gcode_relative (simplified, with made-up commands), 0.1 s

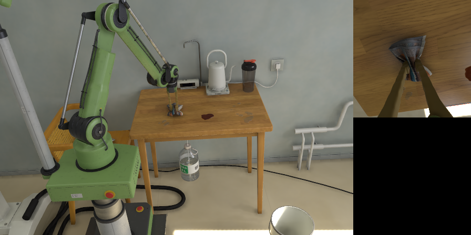R 545 -351 774, 0 0 -100, 0 -100 0, 12. Camera -1127 -501 1757, 85 7 -53, 3 -100 -9

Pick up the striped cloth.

G91 G1 X0.0 Y0.0 Z0.0 A0.0 B0.0 C0.0 S6.4
